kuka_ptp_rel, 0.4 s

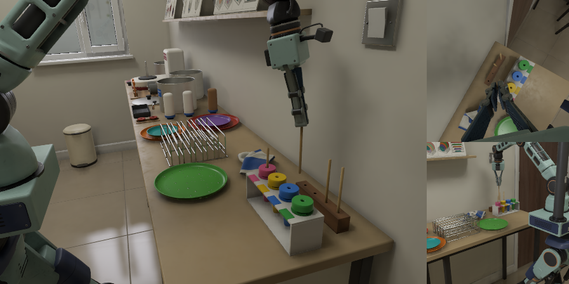R joints -7 39 -19 69 5 63 38, 667 -78 248, 16 -15 -98, -72 -70 -1, 5. Torso joints 360. Base. Camera 284 -669 466, 26 89 -37, 95 -30 -5

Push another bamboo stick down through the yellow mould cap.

PTP_REL {A1 -2.07, A2 -8.51, A3 -0.79, A4 12.07, A5 -1.52, A6 -3.72, A7 -0.01}
GRIP(0.0)
